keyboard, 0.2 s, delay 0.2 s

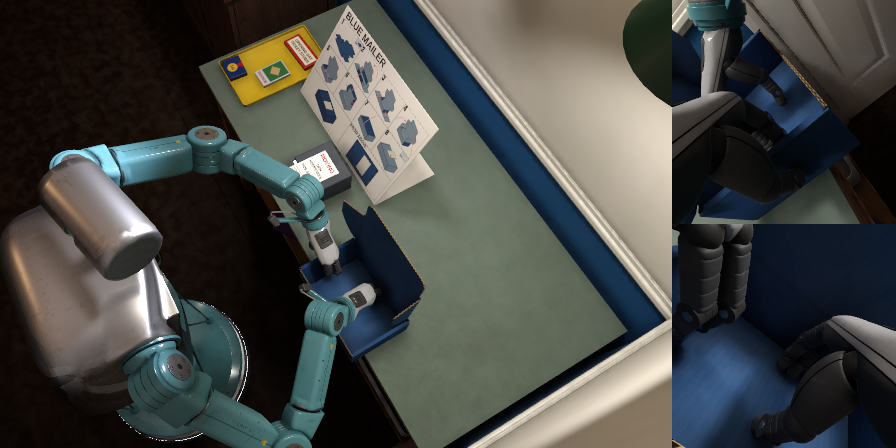R 65 1389 374, -3 99 10, 86 -3 51, 55, tips 15 12 124, 21 82 126, 4 82 125. L -16 1364 470, -1 100 2, -54 -2 84, 18, tips 15 -35 123, 21 -68 124, 4 -69 125. Base. Camera 1407, 1 92 39, 100 -1 0

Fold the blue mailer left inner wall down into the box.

R> x14 L> r1 w1 x18 middle 1 1 0
